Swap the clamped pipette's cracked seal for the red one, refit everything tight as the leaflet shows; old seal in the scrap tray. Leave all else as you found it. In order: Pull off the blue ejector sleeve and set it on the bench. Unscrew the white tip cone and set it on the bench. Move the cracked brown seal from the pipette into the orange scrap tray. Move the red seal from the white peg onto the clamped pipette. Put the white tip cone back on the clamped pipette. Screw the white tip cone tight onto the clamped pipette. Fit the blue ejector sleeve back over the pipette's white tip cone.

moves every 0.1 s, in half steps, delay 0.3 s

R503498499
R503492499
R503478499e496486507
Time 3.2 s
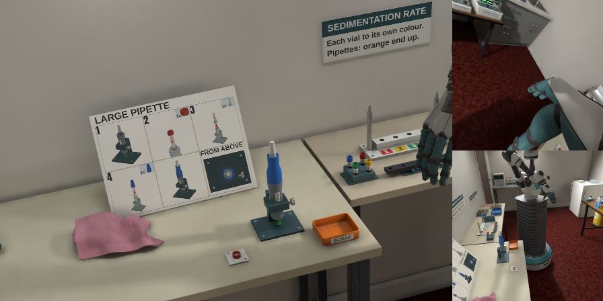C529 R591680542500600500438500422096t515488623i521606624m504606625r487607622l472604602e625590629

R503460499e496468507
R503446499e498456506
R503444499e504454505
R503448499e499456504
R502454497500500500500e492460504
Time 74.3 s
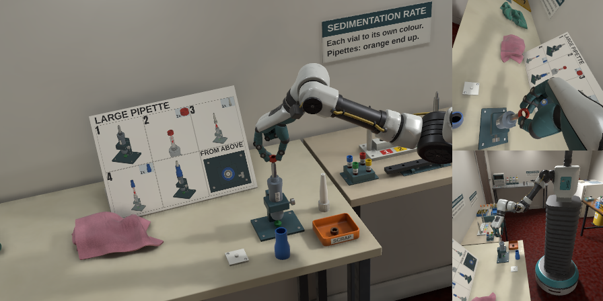C529 R507717629500600500404500529011t516534624i524560625m506560625r490542556l478542551e602699601

R502512497
R502508497
R501504498
hold
hold
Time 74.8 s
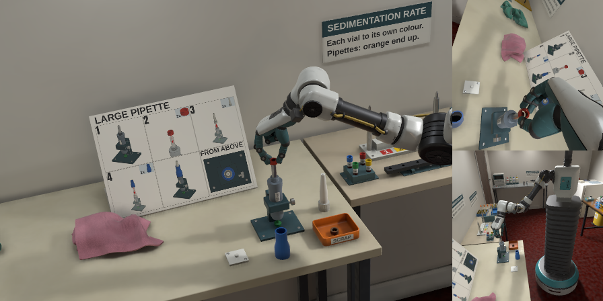C529 R508720629500600500404500529011t516534624i524560625m506560625r490542556l478542551e603699600

Rt503526489i498487495m499488494r499501500
R501500498500498500500t503531486i497485494m499485493
Rt503532485i497485494
R499502497i497484494m499484493
R499506497
R499514497t503530486i497486494m500485493
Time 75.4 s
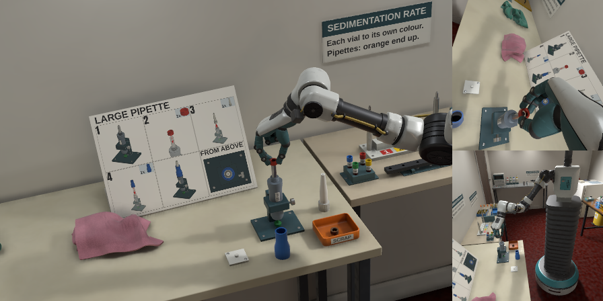C529 R508720629500600500404500528010t516534624i524560625m506560625r490543556l478542551e603699600

R500520500t503528488i496488495m501487494
R500526500t503525490i496489496m500488495
R499530497t503524490i497489496m500489495
R501532498m500489495
Rt502523491i498489496m500490496
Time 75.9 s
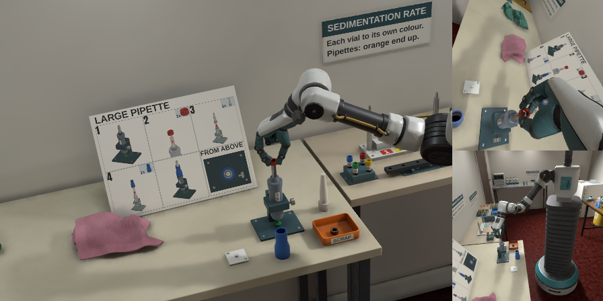C529 R508721629499600501404499528010t515534624i524559625m506559625r490543556l478542551e603700600

hold
Rt502525490i497488496
R499518497t502526489m500489495
hold
R499518497i497487495
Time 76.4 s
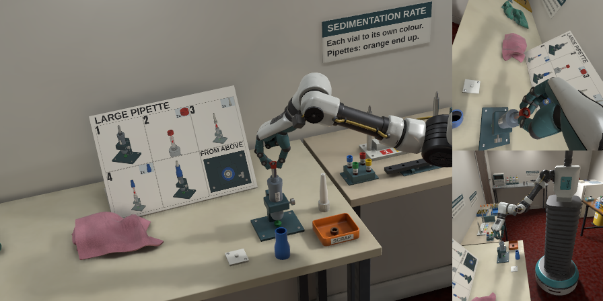C529 R508723629499600501404499528010t516534624i524559625m505559624r490543556l478542551e603700599

R499528497
R501538498
R502546497t502528488
R502546497t502529487i497486495
R501546498m500489496
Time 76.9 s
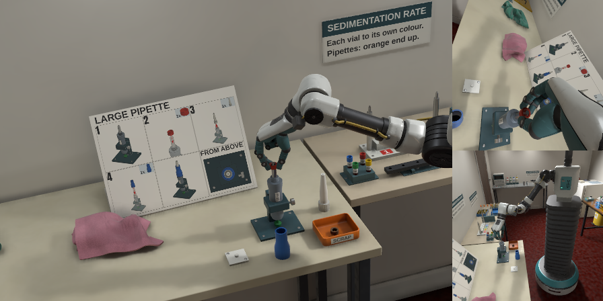C529 R507725629499600501404499528010t516534624i524559625m505558624r490543556l478542551e604701599

R501542498t501529487
R502534497
R502528497t502529488m500489496
hold
hold
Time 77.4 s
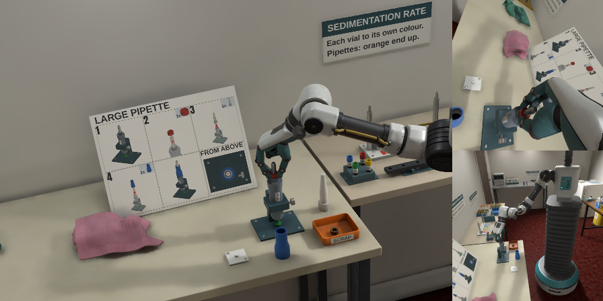C529 R507730629498600501404498528009t516534624i523559625m505558623r490543556l478542551e604702597

R502512497t501515495i499493498m500494498
R502500497t500501500i500501500m500500501
R502498497t500498500i500502500m500502500
Rt500496500i499504500m500504500
Rt499491500i500509500m500511501r500499502l500499501
Rt499491500i500510500m501513502r500499504l501497503
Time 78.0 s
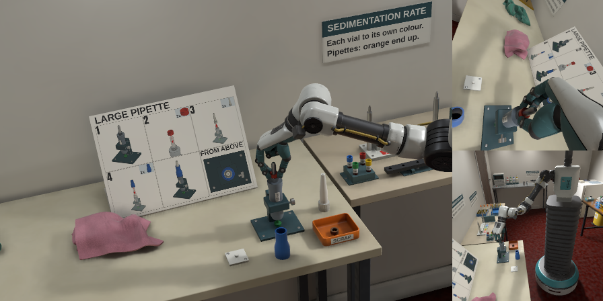C529 R507730629500600500404500528013t517531624i524561625m505559624r490543556l478542551e604702597

Rt499495500i500506500m501507501l500499504
Rr500499506l500499503
R501494498m500499500
R501476498500494500500r500499504l500501503
R501456498500486500500r500500502l501501503
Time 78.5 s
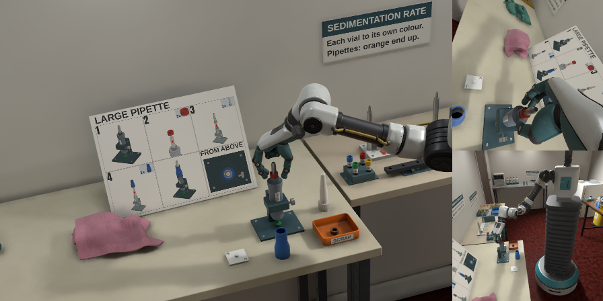C529 R508730628500600500404500528033t516523624i524571625m506571625r490541561l478540555e604702597

R501442498502476501500r500500502
R503436499500470500500
R511440505500466500500l500499501
R524450511500464500500
R540474520499462502500
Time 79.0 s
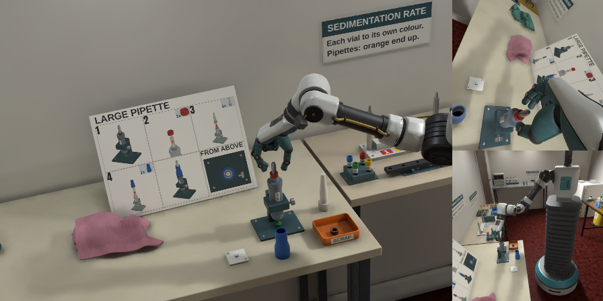C529 R508722629500600501401500516032t516523624i523571625m506570625r490541566l479540558e604697603

R554496527499462502500l501500501
R559514530500462500500
R556524528498462499500
R552532526498460499500
R548534525499460502500
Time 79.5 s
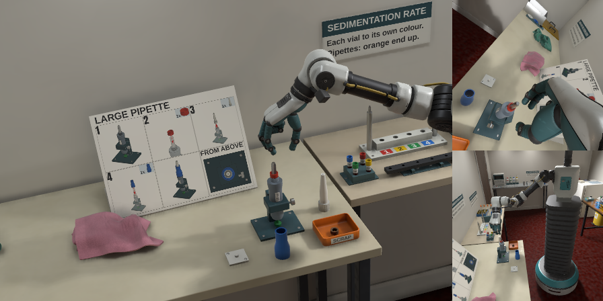C529 R517715634500600501402500482032t516523624i523571625m506570625r490541566l479539559e617684619

R546538524499460502500
R545542523500460500500
R543544522500462500500
R538544519500462500500
R532542517501466498500
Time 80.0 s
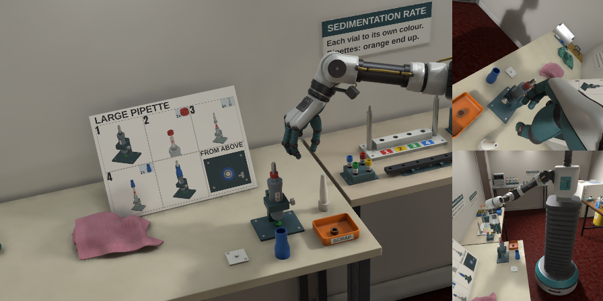C529 R530725641499600500415499447032t516523624i523571625m506570625r490541566l479539560e623676625

R525540510501470498500
R515534506500474500500
R511528502500480500500
R506516499
R502502497503496499500
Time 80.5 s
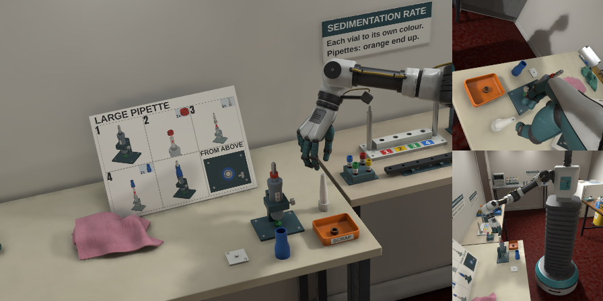C529 R539737646500600500435500424032t516523624i523571625m506570625r490541566l479539560e616681621

hold
R502494497500500500500
hold
R501496498
R501502498
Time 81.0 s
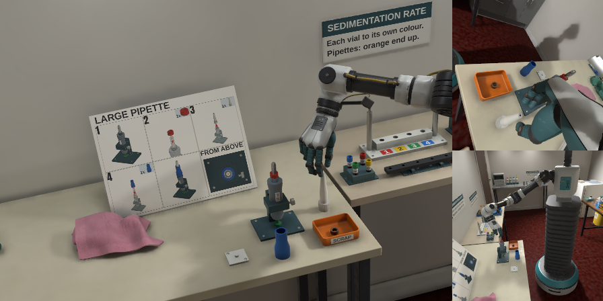C529 R539740647500600500441500419032t516523624i523571625m506570625r490541566l479539560e614682620

R501522498
R501544498
R501554496
R501554496
R501546496
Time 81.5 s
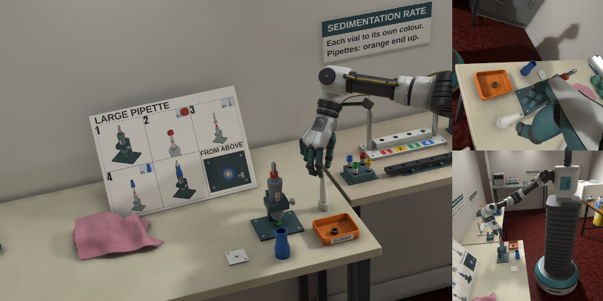C529 R540745647500600499441499419032t516523624i523571625m506570625r490541566l479539560e611684618

R502538497t499506500i500494500m500495500
R501526498t500503500i500497500m500499500
R501516498t500509498i500496499m500497499r500500498l500500499
R502506497t500504500i500495500m500496500r500499500l500499500
Ri500496500
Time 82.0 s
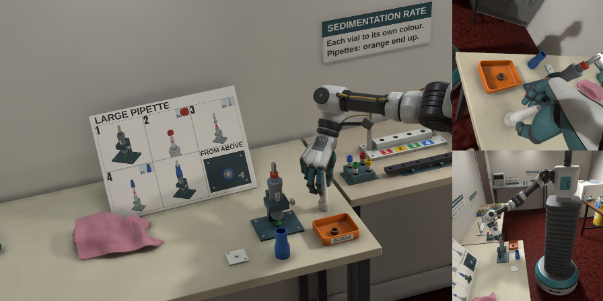C529 R539758647500600499441499419026t515526624i523567625m506567625r490541566l479539560e603686613

Rt500501501i500496501m500497501r500500501
Rt500503500i500495500m500496500
Rt500502500i500499500m500495500
Rt501506498i500497498m500498499r500500499l500501499
Rt501512496i499495498m500498498r500500497l501500497
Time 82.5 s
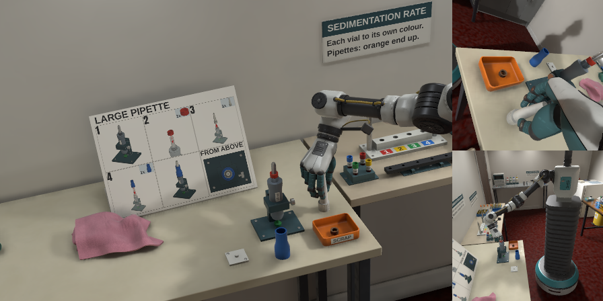C529 R539759647500600500441499419017t515531625i524562626m506562625r490540566l479539560e602686613

Rt501514496i499493498m500497498l501500497
Rt501513496m500495498r500500497l501500497
Ri498491497m500494497r500500497l501500497
Rr500500497
Rm500494498r500500497l500500498
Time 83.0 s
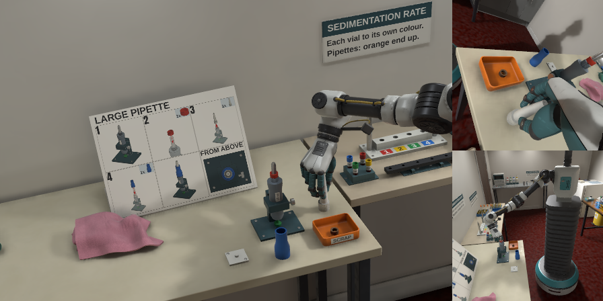C529 R539759647500600500441500419013t515533624i524562625m506561625r490540564l479539557e602686613

R502496494
R502494494t502513496r500501497l500501498
R503494495
hold
Rr500501499l500501499
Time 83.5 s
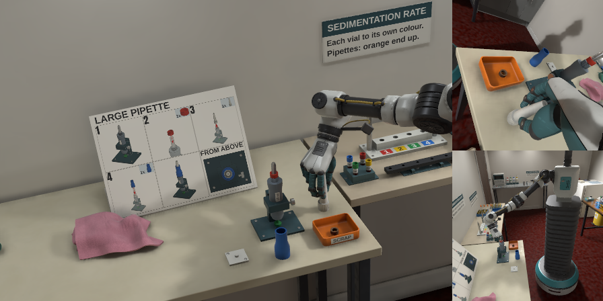C529 R539759647500600500441500419013t515533624i523562625m506561625r490540559l479539553e603687613

hold
Rt501507498i500496499m500497499
Rt499500500i500499500m500499500r500499500l500499501
R502496497500498500500t500498500i500502500m500502500
Rt500496500i499504500m500504500
Rt500493500i500508500m500509500r500500502l501500502
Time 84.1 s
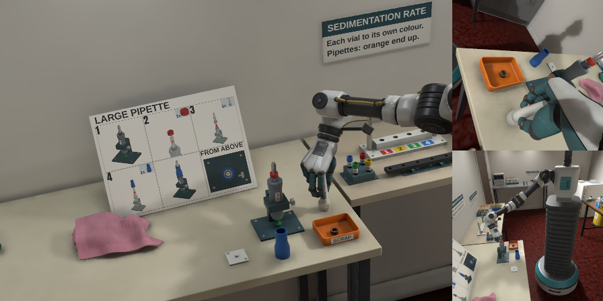C529 R540759647500600500441500419015t515532624i524562625m506561625r490541557l478540552e603687613

Rt500493500
R502484497502502501500t500496500i500503500m500504500r500501505l500500504
R502462497502506501500r500499504
R504442498500510500500l500500503
R504432498500514500500r500500502
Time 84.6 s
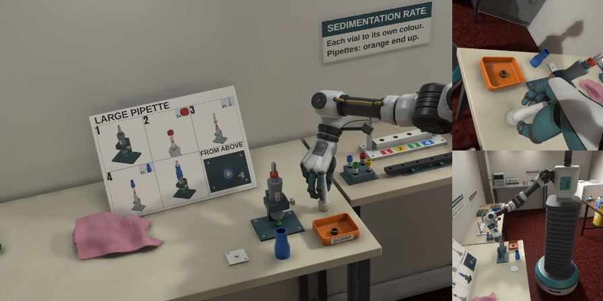C529 R539758647500600500441500419031t515524624i524570625m506570625r491540560l479540555e603687613

R502432497500516500500r500500502l500500502
R502438494500516500500
R492442497496516502500r499500502
R477444501494516505500l501499501
R457440502492520509500
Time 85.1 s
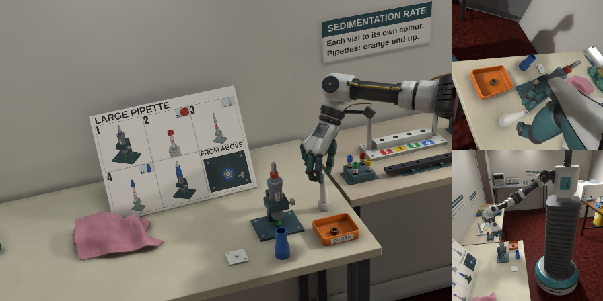C529 R540743647500600501432500427031t515524624i523570625m506570625r491540565l478540559e618682621

R442432499489524512500
R432428490490526515500
R428432478493528510500
R430438464499528502500
R433442449503526495500
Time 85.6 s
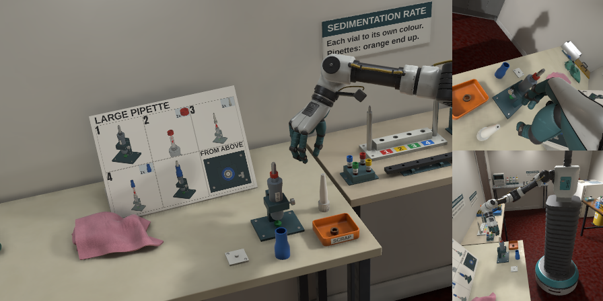C529 R527727647491599493419488442031t515524624i523570625m506570625r490540566l479539560e617678623

R441454441507524490500
R452472439506522487500
R465494445506520487500
R479518457505516489500
R492536473503514492500
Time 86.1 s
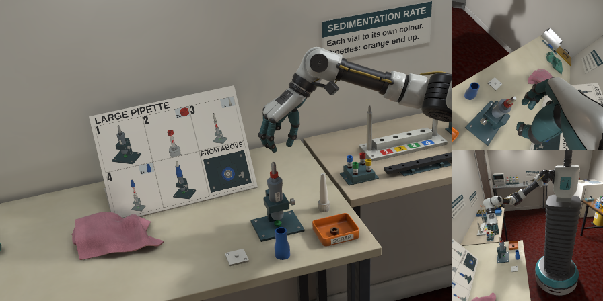C529 R510714633496600498407495464031t515524624i523570625m506570625r490540566l479539560e606685616

R499546487501514498500
R503546495500512500500
R504540498500508500500
R502528497
R499518497502502501500
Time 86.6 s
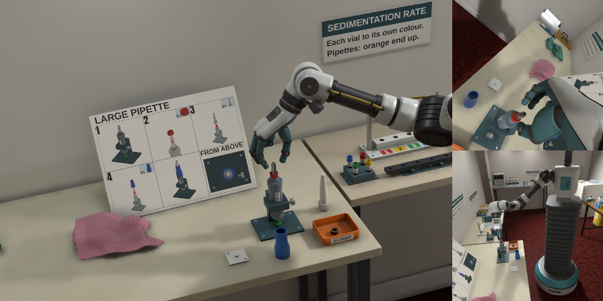C529 R508724629500600500403500475031t515524624i523570625m506570625r490540566l479539560e603693607

R499510497t500511500i500488500m500489500
R502502497500498500500
Rt500503500i500498499m500499500
R503496499t501509497i499496498m500497498r500501499l500500499
Rt503523490i498488495m499489494r500500497l500500498
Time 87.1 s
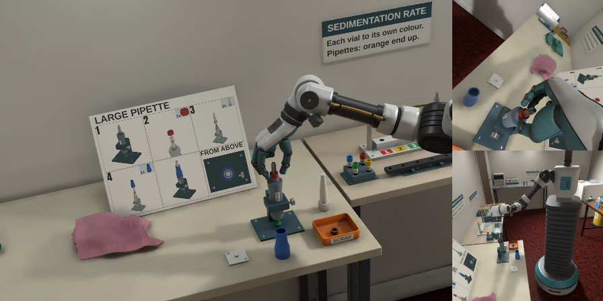C529 R508729628500600500403500477015t515531624i524561626m507562625r490540566l479539560e603695605

Rt504532485i497483493m499484492l501500497
Rt503524490i498486495m499488495r500500497
R499494497t504526489i498485495m499486494r500500497l501501497
Rt505530486i497483494m499484493r500500497
Rt505530485r500500497l500500498
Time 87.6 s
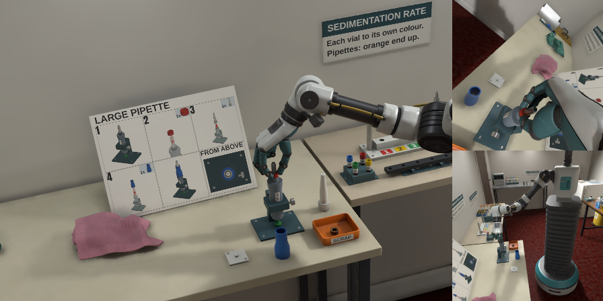C529 R508730628500600500403500476011t514535623i524560625m506562624r490540563l479539557e603695605

Rt506535482i496481492m500482491r500501497l500500498
Rt506536482m500481491l500500498
Rr500501498l500501498
Rt506534483i496482492m501483492r500501498
Rt505531485i496484493m503486493l500501499
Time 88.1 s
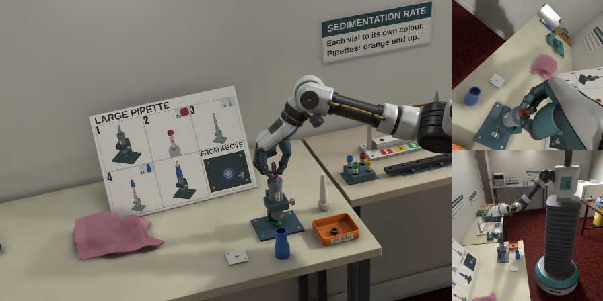C529 R508730628500600500403500476009t514535623i524559625m504560624r490540558l479540553e603695605

R499506497t504528487i497485494m502486493r500501499l500501499
R501516498t503527488i497485494m500487493r500501499l500501499
R501524498t503526489i497486494m500488494r500502499
R501530498t503524490i497487495m501489495
R501532498t503526490i497486495
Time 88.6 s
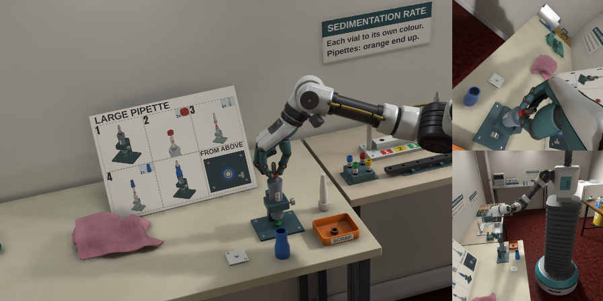C529 R508730629499600500403499476009t515535623i524559625m505560624r490542556l478541551e603695605

Rt504529487m500488495
Rt504532485i497485494m499487495r499500500
hold
Rt504533485
Rt505534484i497485494
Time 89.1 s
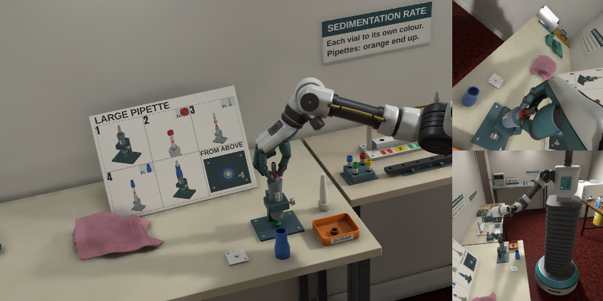C529 R507731628498600501403498476010t515533624i524557625m505558622r490543556l478542551e603695605

R504524498t503527489i497488495m500490497
R504512498t501509497i499496498m500497499
R504500498t500499500i500501500m500501500
R504498498t500497500i500503500m500503500
Rt500495500i500504500m500504500
Rt500491500i500511500m501512502r500498504l501499504
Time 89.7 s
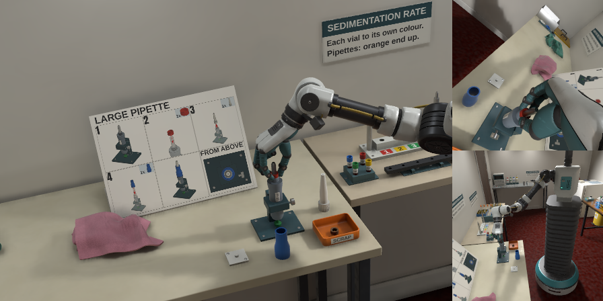C529 R507731628499600500403499476011t515533624i524558625m504558622r490543556l478542551e603695605

Ri500512500m502512502r500499504l500499503
Rt500496500i499507500m502506502r500498507l501498506
Ri499501500m501500501l500500503
Rr500499505l500500503
Rm500499501r500500502l500500502
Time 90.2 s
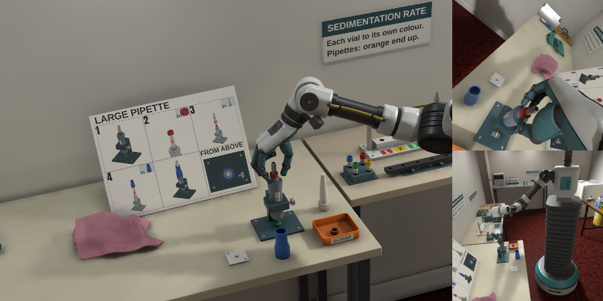C529 R508731629500600500403500476033t515523624i524571625m506571624r490541560l478540554e603695605

R498498499r500500502
hold
Rl501500501
hold
Rl501499501
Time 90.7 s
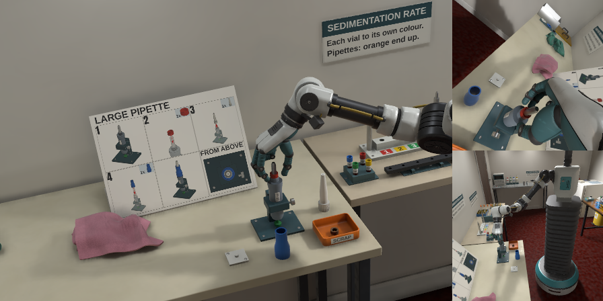C529 R507731629500600500403500476032t515523624i523571625m506570625r490540566l478540558e603695605

hold
R501486498500498500500
R501468498500496500500
R501448498502490501500
R502438497500484500500
R509436501499480502500
R520442509498478506500
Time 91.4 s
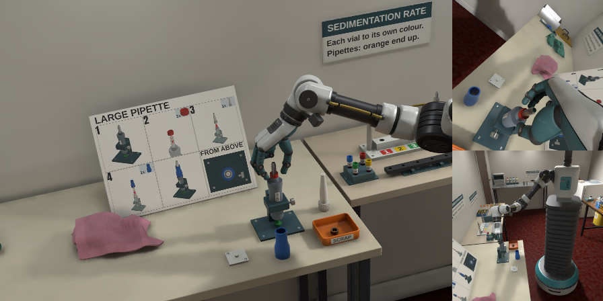C529 R507727629500600500403500474032t515523624i523571625m506570626r490540566l479539560e602693607

R541464521496476509500
R564492534493474514500
R578520541491470513500
R583540545492466512500
R577552543497466505500
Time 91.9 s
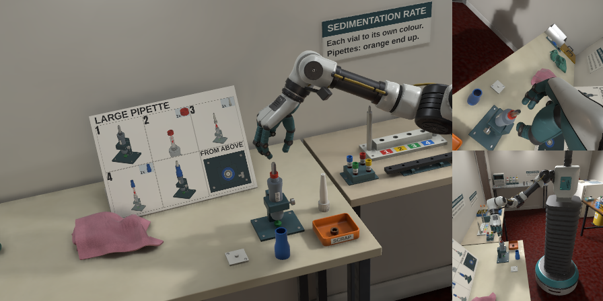C529 R515715633494600497412493453032t515523624i523571625m506570626r490540566l479539560e611683619

R569560537503468495500
R557560527508470488500
R543556519511472488500
R531552514511476491500
R523546509509482494500
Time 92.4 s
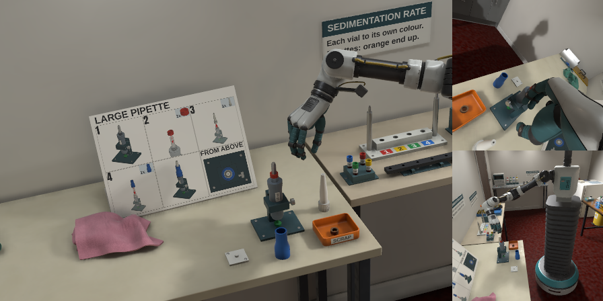C529 R534729644494600494430492430032t515523624i523571625m506570626r490540566l479539560e619677624

R514532505505488496500
R506514499502494497500
hold
hold
hold
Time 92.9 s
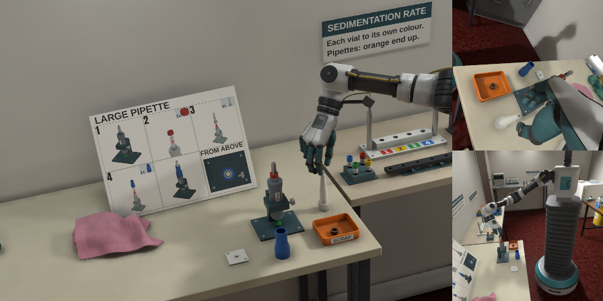C529 R539740647500600500441499420032t515523624i523571625m506570626r490540566l479539560e614682620

R502520497
R502544497
R501556496
R499554497
R501548496
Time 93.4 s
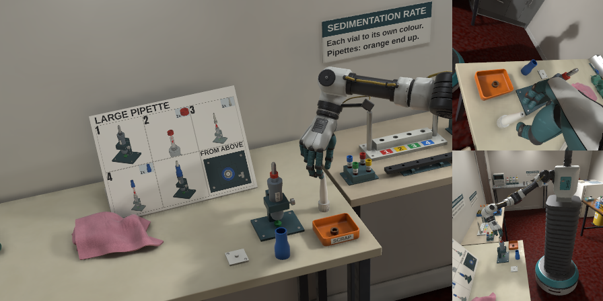C529 R540747647500600500441500420032t515523624i523571625m506570626r490540566l479539560e612684618

R502536497t500504501i500496501m500494500
R501524498t500510501i500490501m500489500
R501516498t500511500i500489500m500494499
R502506497t500505500i500493500m500495500
Rt501503499i500498499m500498499
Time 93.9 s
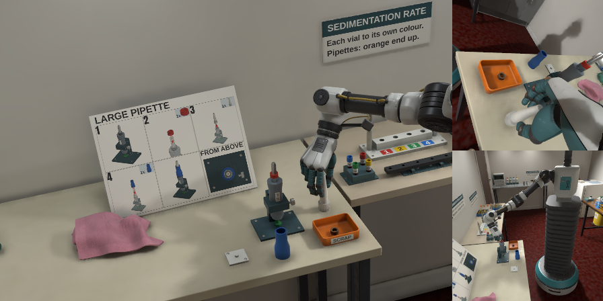C529 R539758647500600500441500420019t515529625i524564626m506562626r490540566l479539560e604687614

Rt502511497i499495498m500494498r500501498l500501498
R502498497t503519493i498491496m499491496r500500497l501500497
Rt502521492i498489496m499491496r500500497l501500497
Rt501514496i499493498m500494498r500500497l501500497
Rt501513496r500500497
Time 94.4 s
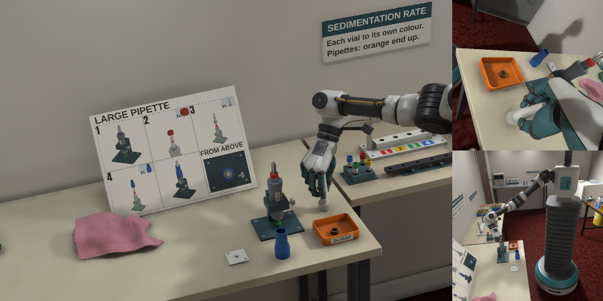C529 R539759647500600500441500420013t515533624i523561625m506560625r490540564l479539557e603687613

Rt501514495i499492497m500494497r500500497l500500498
Rt501516494i498491497m499492496r500500497l500500498
Rt501514495i498492497m500493497l500500498
R502492497t501514496i499493498m500495498r500501497l500501498
R502468497499498502500
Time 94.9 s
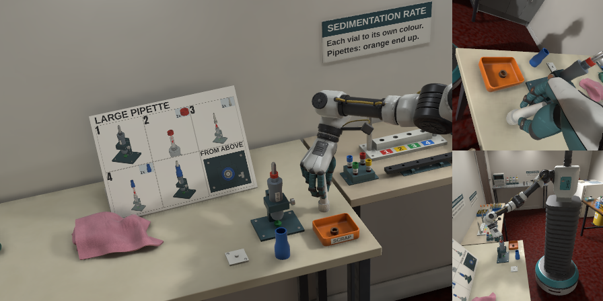C529 R539759647500600500441500420013t515532624i524561625m506559624r490540560l479539554e603687613

R502440497495498504500l500501499
R498412496485496512500
R493398496477496516500m500493497r500501499l500501499
R486394493475496519500t502516495i498491497m500492497
R478396485476494518500t502519494i498490497r500501499
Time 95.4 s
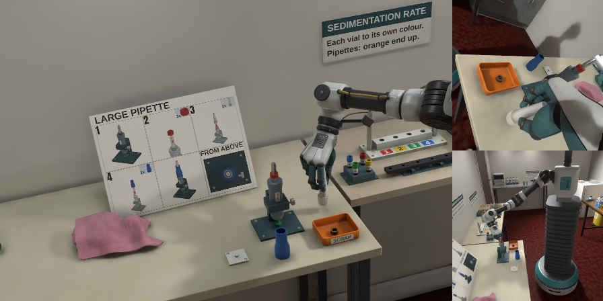C529 R539749646496600495442494419013t515533624i524561625m506560625r490541557l478541552e608684617

R467400478483494510500t502520493m499491496r499502499
R456404472492494504500t502516494i498491497m499492496
R444410465502494497500t501513496i498492497m499493497
R437420457513496492500
R434434455521496487500i499493498m500494498
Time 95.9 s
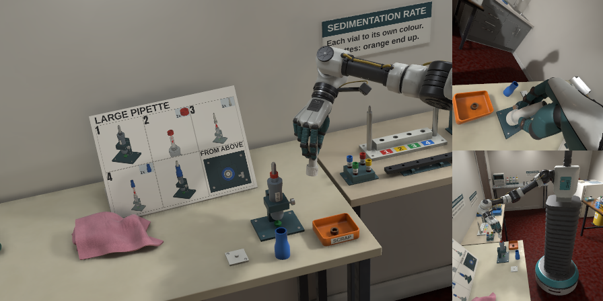C529 R529720642486597478449474418013t515533624i524561625m506560625r490543556l478541551e607676622

R434446455525496485500
R439460458522496489500
R447472464518496491500t502514495i498492497m500493497
R460490473512498493500t502513496m500494497
R473500479507498497500
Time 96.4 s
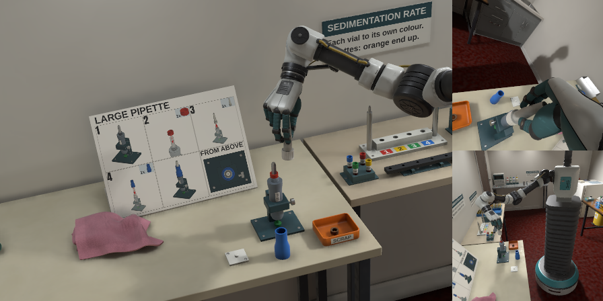C529 R514706632496600494450493414013t515532624i524561625m506560625r489543556l478541551e588675613

R489502488i499493498
hold
hold
hold
hold
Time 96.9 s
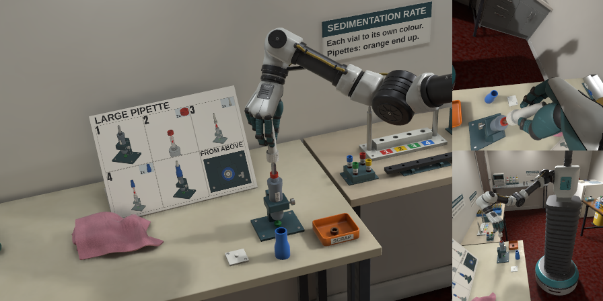C529 R507706629500600500451499413013t515532624i524561625m506560625r489543556l478541551e579674607

R501518498501500498500
R501540498
R501550496
R502548497
R504538498
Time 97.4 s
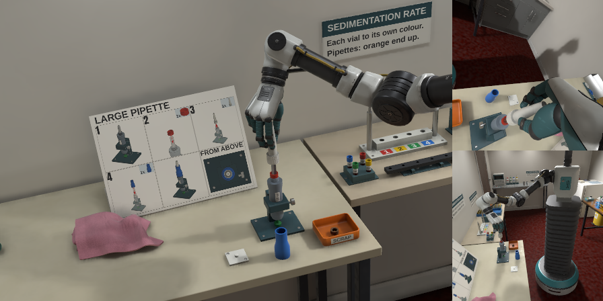C529 R507711629500600500451500413013t515532624i524561625m506560625r489543556l478541551e579675606

R504524498
R502510497
Rt500513496
Rt500516495i498491497m500494498
Rt500514496i498492497m500495498
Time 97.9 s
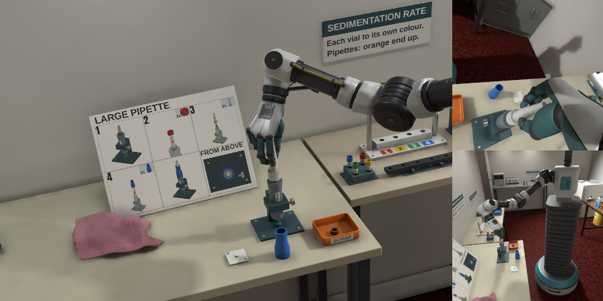C529 R507720629500600500451500413013t515532624i524561625m506559624r489543556l478541551e579677605

R502498497500504500500t500516495i498491497m500494498
R502498497502532501500t501518494m500493497
R501498498502562501500t501520493i499490497m499492497
R504498498500578500500
R502498497500586500500
R501498496500592500500t503519493m500491496
